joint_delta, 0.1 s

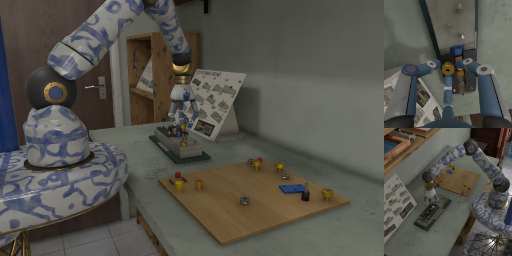R joints -5 40 33 94 -25 54 -88, 496 233 92, -1 -1 -100, -70 71 0, 34, tips 0 -25 147, 22 13 146, -21 13 147. Torso joints 588. Base. Camera 39 -784 351, 42 87 -24, 90 -44 -1

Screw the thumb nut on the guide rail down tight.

R539518561501447514264501t500500500i500500500m499500500
